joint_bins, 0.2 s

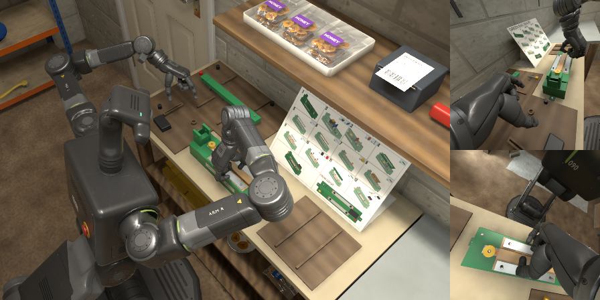R joints 123 19 -99 101 122 -92 -97, 425 -56 886, 39 -12 -91, -92 2 -40, 20, tips 16 22 106, 17 72 108, 6 43 74, -10 40 66, -22 39 59. L joints 101 91 -76 114 130 -60 -11, 419 298 938, -11 -46 -88, -81 56 -19, 55, tips 15 0 125, 15 -96 126, 6 -44 75, -10 -40 66, -22 -39 59. Torso joints 149. Base. Camera -15 -746 2000, 32 55 -77, 86 -51 0

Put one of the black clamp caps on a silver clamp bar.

125 148 125 114 146 129 145 54 128 128 128 128 128 128 128 128 128 128 128 128 128 128 128 126 122 126 135 117 132 119 109 128 123 128 128 135 128 128 128 128 128 128 128 128 128 128 129 128 128 128
